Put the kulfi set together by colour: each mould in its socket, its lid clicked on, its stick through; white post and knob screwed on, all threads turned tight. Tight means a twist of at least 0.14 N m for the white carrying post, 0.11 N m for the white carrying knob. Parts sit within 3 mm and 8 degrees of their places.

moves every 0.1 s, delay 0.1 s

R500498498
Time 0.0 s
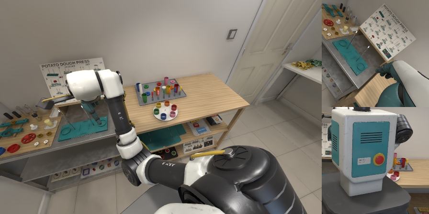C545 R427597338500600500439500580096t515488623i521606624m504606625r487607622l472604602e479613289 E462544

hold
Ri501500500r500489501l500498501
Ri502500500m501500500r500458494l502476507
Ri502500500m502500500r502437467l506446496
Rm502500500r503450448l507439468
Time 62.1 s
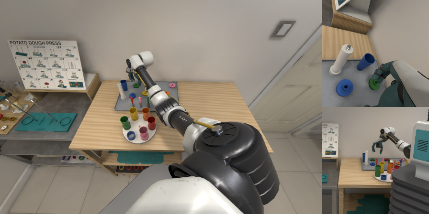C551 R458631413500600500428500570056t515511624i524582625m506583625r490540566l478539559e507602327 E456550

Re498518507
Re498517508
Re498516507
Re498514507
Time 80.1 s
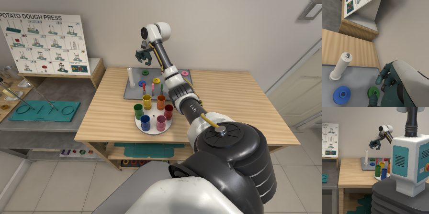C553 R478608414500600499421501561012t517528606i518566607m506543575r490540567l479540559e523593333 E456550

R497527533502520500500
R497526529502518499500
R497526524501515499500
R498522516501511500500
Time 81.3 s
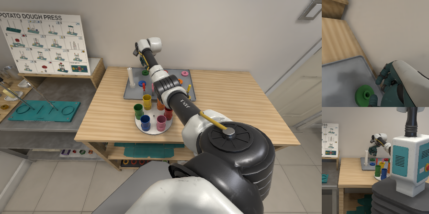C553 R477628433500600500448500586012t517528606i518566607m506543575r490540566l479540559e508585335 E456550

hold
hold
R501498497
R502498497
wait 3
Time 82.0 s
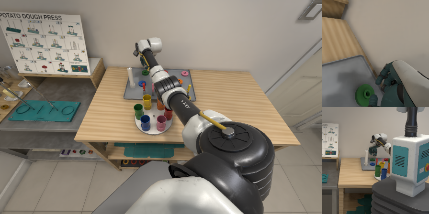C553 R477628432500600500449500586012t517528606i518566607m506543575r490540566l479540559e509586335 E456550

R500503498
R500510497
R499516497
R500518497
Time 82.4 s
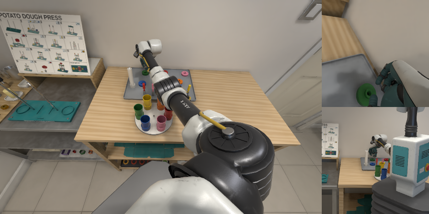C553 R477631432500600500448500586012t517528606i518566607m506543575r490540566l479540559e509586335 E456550

R500514498
R500511498t500505500i500495500
R500505498
R500502497i500495500
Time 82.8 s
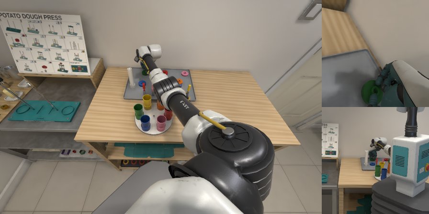C553 R477637432500600499449500586011t517529606i518565607m506543575r490540566l479540559e508586334 E456550

Rt500498500
Rt500499499i500498499m500500499
Rt501502498i501497498m500500497r500500498l500500498
Rt501506498i501496498r500500497
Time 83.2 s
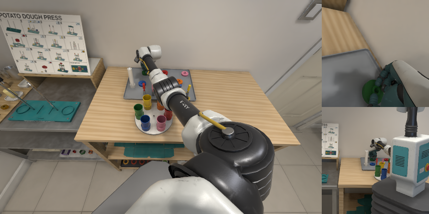C553 R477637432500600500449500586007t517530606i518561607m506543574r490540566l479540559e508586334 E456550

Rm500500497r500500497l501500497
Ri500495499m500500497r500500497
R500499498t500505498m500500497r500500497l501501498
Ri501494498m500500497r500500497l500501498
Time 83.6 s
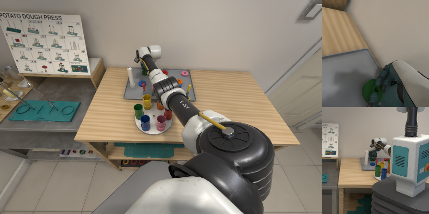C552 R477637432500600500449500586006t518531606i518561607m506544570r490540562l479540556e508586334 E456550

R500499498
R500494498m500500497r500501497l500500498
R500486497
R500476495501499500500m500500497r500501498l500501498
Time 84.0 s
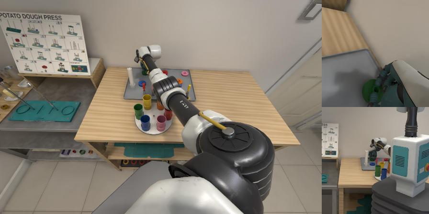C553 R477637432500600500448500586006t518532606i518561607m506544567r490540559l479541554e508586334 E456550

R501469491501497500500
R501466483500494500500m500501498r500501498l500501498
R501465473500490500500
R500466462500486500500
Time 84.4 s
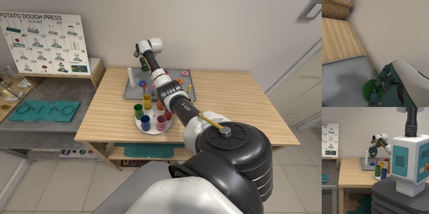C553 R477626428500600500444500583006t518532606i518561607m506544564r490542557l478542551e512590333 E456550

R499466453499482500500m500501499r499502499
R500466447499480500500
R500468444499479500500
R500473443499478500500
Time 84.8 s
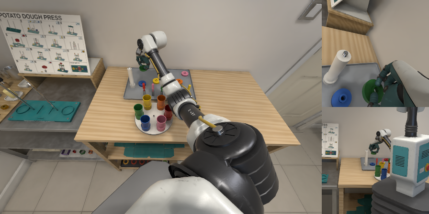C553 R477613410500600501426499567006t518532606i518561607m506545563r490543555l478542551e523599330 E456550

R499480443498478500500
R499487443498478500500
R499493443498478500500
R500497444499478501500
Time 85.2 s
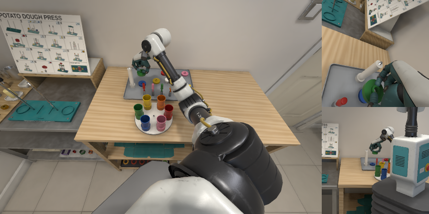C553 R476607389501600501410500543006t518532606i518561607m506545563r490543555l478542551e536602327 E456550

R499500444499479501500
R499502444499479501500
R499503444498479500500
R499504444498478500500
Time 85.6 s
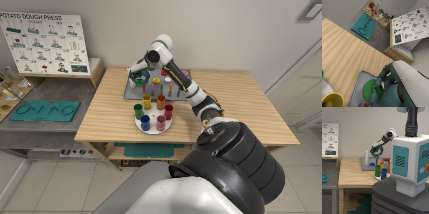C552 R476607370500600501402500520006t518532606i518561607m506545563r490543555l478542551e551602324 E456550

R499504445499478501500
R498504448499480501500
R499504454499483500500
R499504464499486500500
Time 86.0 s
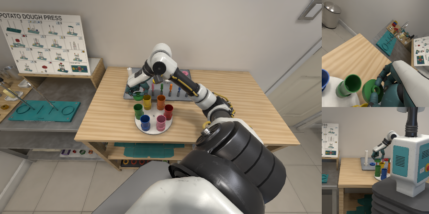C552 R476610347500600500401500488006t518532606i518561607m506545563r490543555l478542551e561600321 E456550

R499503475499490500500
R498502485499494501500
hold
hold
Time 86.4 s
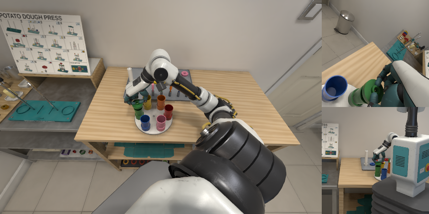C552 R476611338500600500403500477006t518532606i518561607m506545563r490543555l478542551e563601320 E456550

hold
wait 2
R498499500
hold
hold
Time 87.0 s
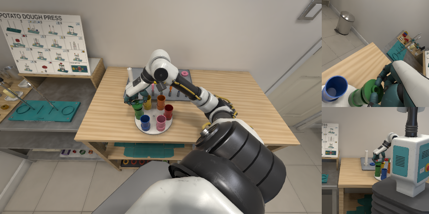C552 R475611338499600499403499476006t518532606i518561607m506545563r490543555l478542551e563601320 E456550

hold
R500503499
R500507499
R500510499
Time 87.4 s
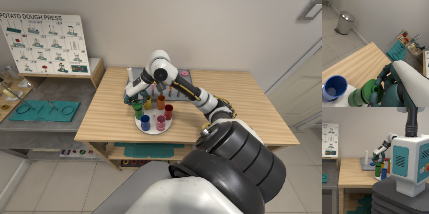C552 R475612338499600499403499476006t518532606i518561607m506545563r490543555l478542551e563601319 E456550

R499509499
R499508498
R499507499
R499507499
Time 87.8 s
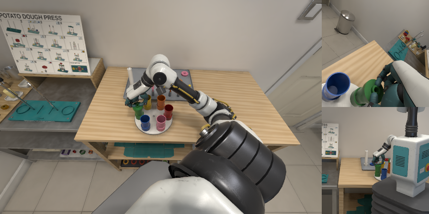C552 R475616338499600499403499476006t518532606i518561607m506545563r490543555l478542551e563604317 E456550

R499506499
R499507499500500499500
R500507499
R499507499
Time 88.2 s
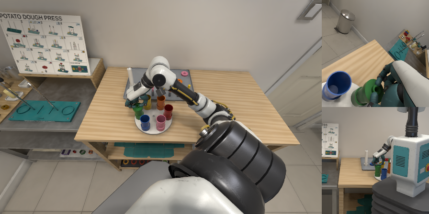C552 R475618339499600500403499476006t518532605i518562607m506545563r490543555l478542551e562605316 E456550

hold
hold
hold
R499503500t500502499i500497499
R499500500t499500500i500499500
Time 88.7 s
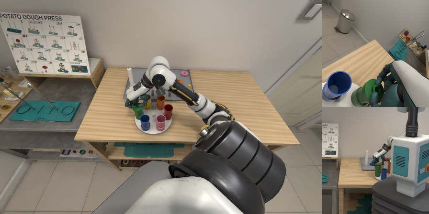C552 R475618339499600500403499476006t518532605i518562607m506545563r490543555l478542551e561606316 E456550

R499499500t500498500i500502500
R499497499t500497501i500503500
R500492499t500497500
R500487499i500501500
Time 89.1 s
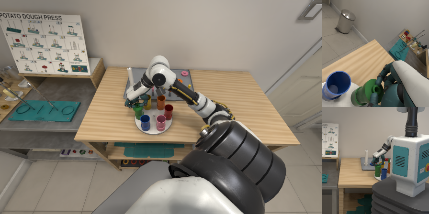C552 R475617338500600499403500476009t518530605i518564607m506545563r490543555l478542551e562605316 E456550

R499485503500501500500t500499500m500499505r500499502l500499501
R498486510500502500500i500501501m500499506r500498506l501498505
R498488522500503500500t500499501m500500506r500498504l500499504
R497489533500504500500m500500506r500499507l500499503
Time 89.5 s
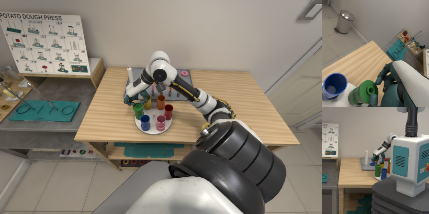C552 R475613339500600499403500477011t518529605i518565607m506545565r490543557l478541551e562602319 E456550

R497490544500506500500m500499505r500499505l501498503
R496490552501507500500m500499504r500499505l501498503
R496490555501508500500r500500502
R496490556501508500500r500500501l500500501
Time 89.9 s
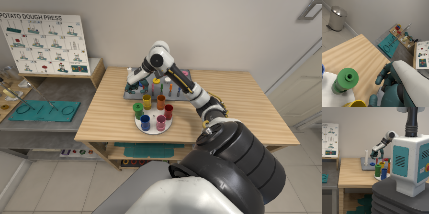C552 R475609356500600499401499484012t518528606i518566607m506544573r490540565l479538557e553602323 E456550

R497491556501508499500l500501501
R497492556501508499500
R497493556501508499500l500501501
R498494555501508500500
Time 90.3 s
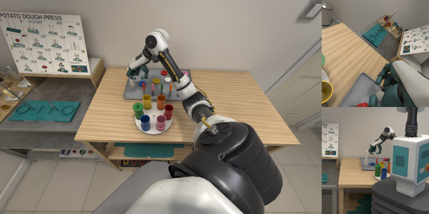C553 R474606379500600499400500495012t518528606i518566607m506543574r490540566l478539559e538600329 E456550

R498498550502507500500
R498504541502506500500
R498512528
R500518517502503499500
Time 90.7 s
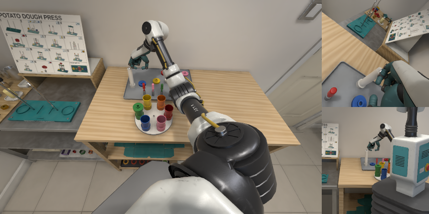C553 R473606398500600499400500504012t518528606i518566607m506543574r490540566l478539559e524592334 E456550

R500524508
R500527502501501500500
R500529499
R500528498
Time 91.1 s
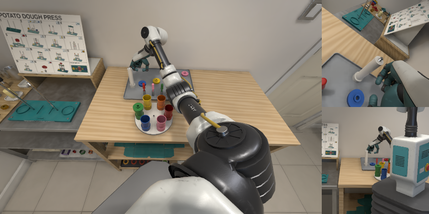C553 R473616403500600500400500507012t518528606i518566607m506543574r490540566l478539559e522592334 E456550

R500526498
R500522498
R500512498
R500504499
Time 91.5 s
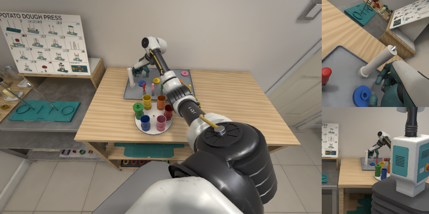C553 R473627403500600500400500507012t518528606i518566607m506543574r490540566l478539559e522596332 E456550

hold
hold
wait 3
R501497497
hold
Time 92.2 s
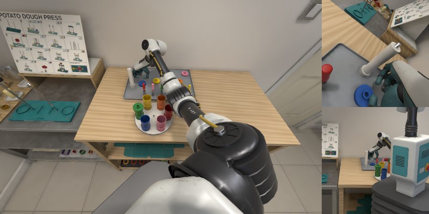C553 R473628403500600500400500507012t518528606i518566607m506543574r490540566l478539559e522596331 E456550

hold
hold
R501504498
R501510498
R501516498
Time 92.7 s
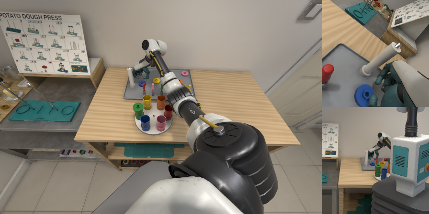C553 R473628403500600500400500507012t518528606i518566607m506543574r490540566l478539559e523597331 E456550

R500517498
R500516498
R500512498t500505500i500495500
R500505499
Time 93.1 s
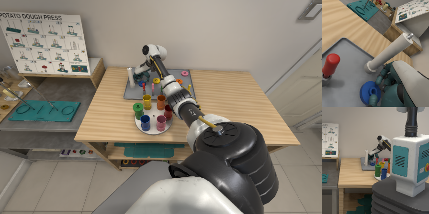C553 R473636403500600500400500507012t518528606i518566607m506543574r490540566l478539559e523599330 E456550

R500502498i500495500
Rt500498500i500499500
Rt500501499i500498499m500500499r500500499l501500499
Rt500504498i501496498m500500497r500500497l501500497
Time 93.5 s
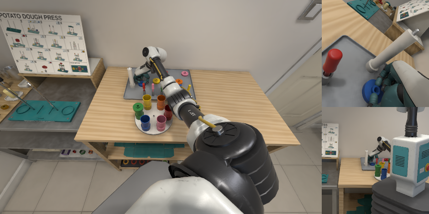C552 R473637403500600500400500507007t518531607i518562608m506543574r490540566l478539559e523599330 E456550

Rt501505498i501495498
Rt501506498i501494498m500500497r500500497l501500497
Rm500500497r500500497l501501498
Rm500500497l501501498
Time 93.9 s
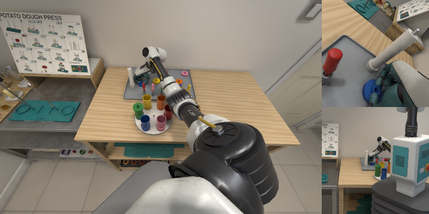C553 R473637403500600500400500507006t518531606i518562607m506544571r490540563l479539556e523599330 E456550

Rm500500497r500500497l500500498
hold
R501494498m500500497r500501497l500500498
R501484498
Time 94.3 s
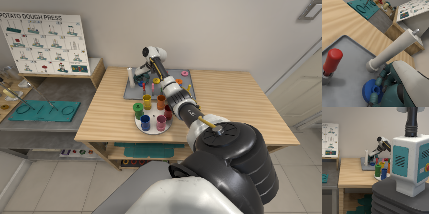C552 R473637403500600500400500507006t518531606i518562607m506544567r490540559l479540553e523599330 E456550

R500473499m500500497r500501498l500501498
R500465499
R500462498
R500461498t500505497m500501499r500501499l500501499
